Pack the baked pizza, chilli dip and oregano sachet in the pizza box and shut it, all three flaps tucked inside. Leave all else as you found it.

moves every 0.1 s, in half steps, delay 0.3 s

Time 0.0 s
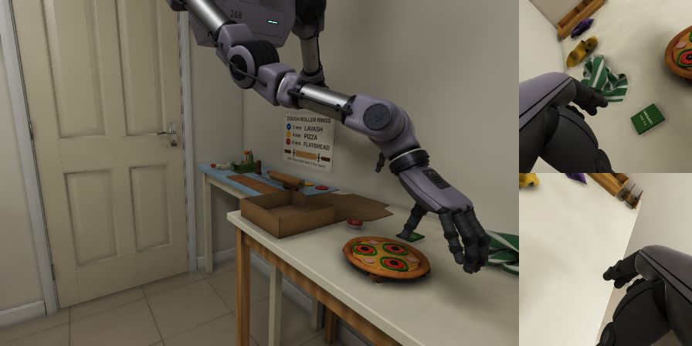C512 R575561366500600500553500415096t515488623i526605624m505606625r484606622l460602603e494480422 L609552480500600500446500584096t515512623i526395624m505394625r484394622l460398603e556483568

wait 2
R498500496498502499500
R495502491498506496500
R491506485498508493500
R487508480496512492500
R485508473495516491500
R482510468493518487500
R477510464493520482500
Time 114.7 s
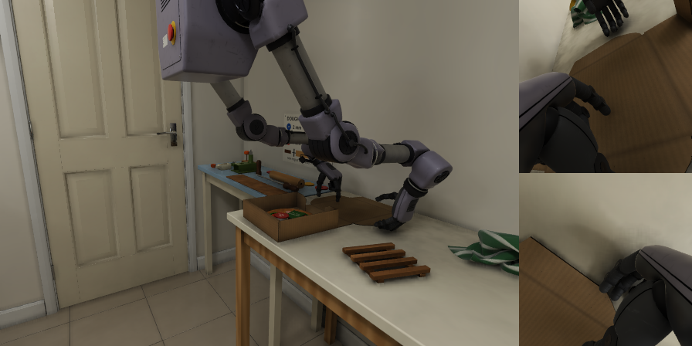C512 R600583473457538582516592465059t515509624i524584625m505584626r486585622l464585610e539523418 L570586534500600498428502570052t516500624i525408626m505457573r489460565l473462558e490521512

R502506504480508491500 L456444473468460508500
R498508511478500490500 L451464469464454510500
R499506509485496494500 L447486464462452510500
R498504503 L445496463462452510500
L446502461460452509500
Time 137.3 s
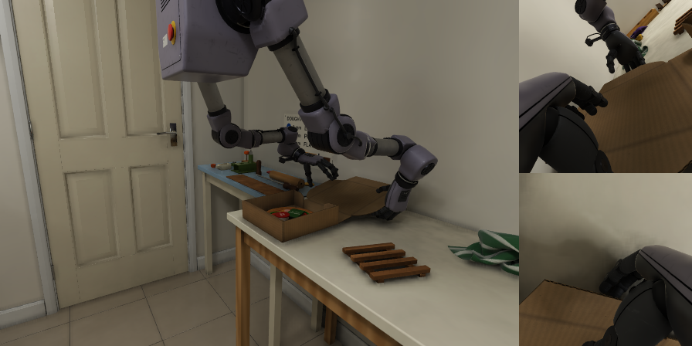C512 R606581491470537588512593466060t515509624i524584625m505585626r486584622l464584609e542518429 L565577544542588480437545563096t515512623i526394624m505393625r484393622l460398603e467527526

hold
Rl500499500
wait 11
L497512501498498499500
Rl500500501 L494524501498496499500
L493532500498496499500
L496528499499496497500
Rl500499500 L502518494
Rl500500499 L507512486500498500500
Rl500500499 L513506480
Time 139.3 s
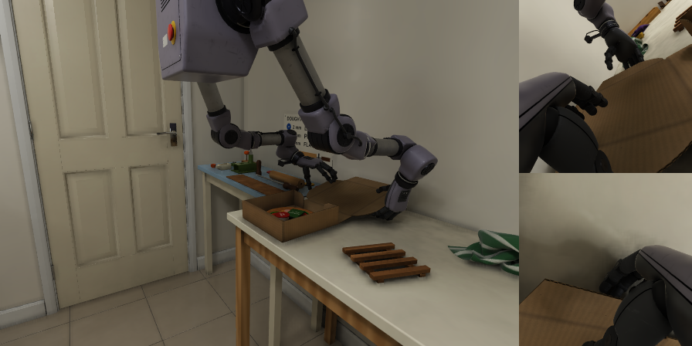C512 R606581491470537588512593466060t515509624i524584625m505585626r486584622l464586610e542518429 L564581544543588479436546562096t515512623i526394624m505393625r484393622l460398603e467528526

R499498497l500498500 L516504480
R499498497499502502500l501497501 L515502481500502500500
R501500496 L516502480500504500500
R501498498500504500500l501496501 L518500481502506501500
R501498498l501495501 L520500482502506501500t502495502
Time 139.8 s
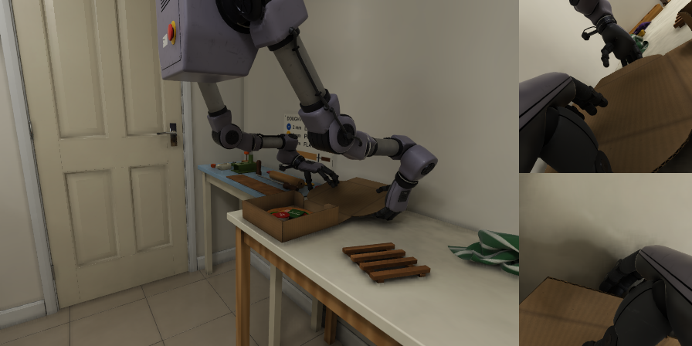C512 R606581491470537588512593465060t515509624i524584625m505585626r486584622l464587609e542518429 L566584541544587480436546561096t514514622i526394624m505393625r484393622l460398603e469528523

R499500497500504500500l501496501 L518500483502506501500t502495502
R501500496 L516500487499506502500t502495502
L511498491t502494502
L505498496500502500500t501493502
Rl500499500
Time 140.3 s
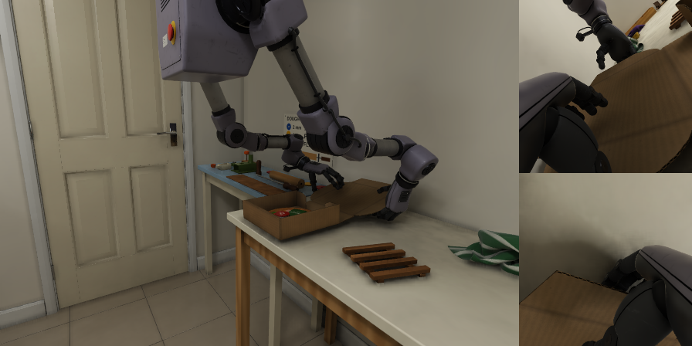C512 R606581489472537589512593465060t515509624i524584625m505585626r486584622l464584610e541519428 L570584537542588479438545565096t515516622i526394624m505393625r484393622l460398603e475526522

Rl500500501
Rl500501500
hold
Rl500498500
Rl500500499 Lt500496501
